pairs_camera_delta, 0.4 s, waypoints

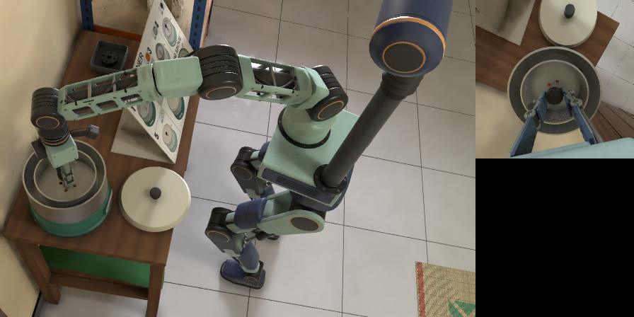R -432 36 1300, -17 49 86, 53 78 -34, 36. Base. Camera 1375, 17 -49 -86

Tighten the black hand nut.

position x=+0 y=-1 z=+1 rotation rx=-0.2 ry=+0.5 rz=+0.9 grip=+14 | base forward=+0 left=+0 turn_left=+0.0
